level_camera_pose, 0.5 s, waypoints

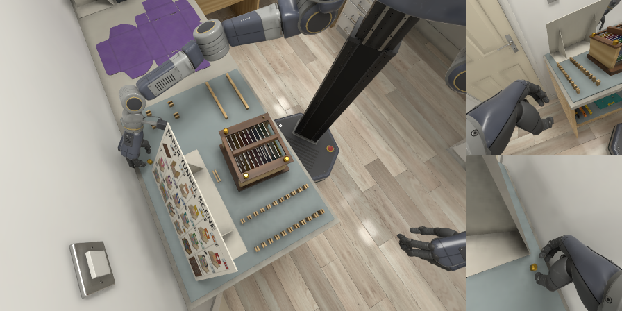R -335 751 257, 1 100 0, -39 0 -92, 30, tips 15 24 124, 24 70 125, 6 69 125, -10 40 66, -21 39 59. L 467 626 -12, -22 95 23, 86 8 50, 30, tips 14 -24 125, 23 -69 125, 6 -69 125, -10 -40 66, -21 -40 59. Base. Camera 813, -1 94 33, 100 1 0
R416688314501600500461500408030t500500500i500500500m500500500r500500500l500500500 L617656247478595523586508550030t500500500i500500500m500500500r500500500l500500500 B500500500

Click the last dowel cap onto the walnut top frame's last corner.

R416697314500600500461500408031m499500500 Lt500501500i500501500
